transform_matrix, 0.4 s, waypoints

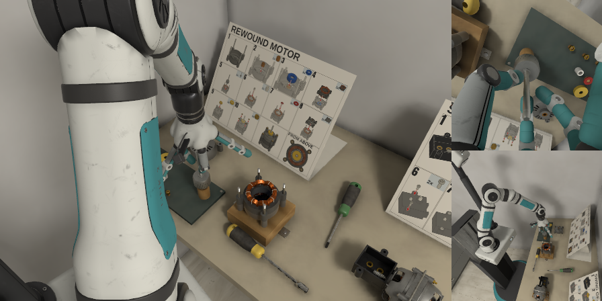R 360 366 140, 0 0 -100, 27 96 0, 24, tips 0 -20 147, 113 -37 129, 12 16 147, -12 16 147, -113 -37 129. Base. Camera 70 -178 817, 39 57 -73, 79 -61 -6
matrix: -0.964 0.266 0.002 0.360 0.266 0.964 0.001 0.366 -0.001 0.001 -1.000 0.140; gripper: 0.024; thumb: 0.000 -0.020 0.147; index: 0.113 -0.037 0.129; middle: 0.012 0.016 0.147; ring: -0.012 0.016 0.147; little: -0.113 -0.037 0.129
base: 0.000 0.000 0.000

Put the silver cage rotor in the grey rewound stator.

matrix: -0.962 0.275 0.001 0.360 0.275 0.962 -0.002 0.365 -0.002 -0.001 -1.000 0.141; gripper: 0.014; thumb: 0.000 -0.015 0.147; middle: 0.008 0.011 0.147; ring: -0.009 0.012 0.147
